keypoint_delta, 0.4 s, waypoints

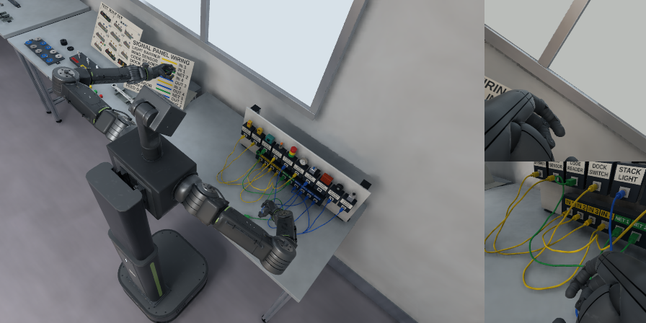R 247 1290 699, -58 80 13, 33 9 94, 14, tips 14 21 90, 14 58 92, 5 37 62, -8 34 55, -18 33 50. L -200 1001 1256, 96 26 -9, -10 0 -100, 14, tips 14 -21 91, 14 -58 91, 5 -37 62, -8 -33 56, -18 -33 50. Base. Camera 1390, 10 79 60, 99 -13 0

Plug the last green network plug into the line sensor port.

R486572503505505495500499506t500500500i500500499m500500501r500500500l500500500 L500500500499500496500500505t500500500i500499500r500500500l500500499 B500499500
